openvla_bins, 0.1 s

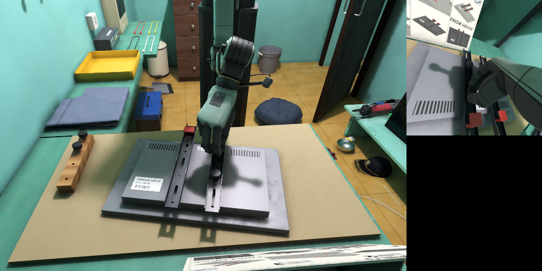R 46 28 744, 2 78 62, -56 53 -64, 19, tips 18 37 149, 30 75 150, 8 75 150, -14 52 67. Base. Camera 595, -1 -78 -62

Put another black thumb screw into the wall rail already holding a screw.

128 128 128 129 152 148 9 128 128 128 128 128 128 128 128 128 128 128 128 128 128 128
